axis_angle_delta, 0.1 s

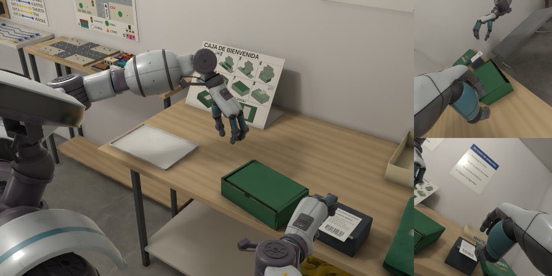R 716 -239 169, 74 12 -67, 66 12 75, 44, tips 22 26 153, 30 90 155, 6 91 154. L 818 215 172, 7 0 -100, -8 100 0, 34, tips 21 -31 153, 30 -85 155, 6 -85 154. Base. Camera 8 -675 898, 54 66 -52, 77 -63 -1

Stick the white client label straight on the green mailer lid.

right position: 1.6 0.2 -2.9; rotation: 0.90 -0.43 -0.05 0.1; gripper: 4.4; thumb: 0.0 0.0 0.0; index: 0.0 0.0 0.0; middle: 0.0 0.0 0.0
left position: 0.1 -0.1 -0.1; rotation: 0.28 0.94 -0.22 0.1; gripper: 3.4; thumb: 0.0 0.0 0.1; index: 0.0 0.0 0.0; middle: 0.0 -0.1 0.0
base: 0.0 0.0 0.0
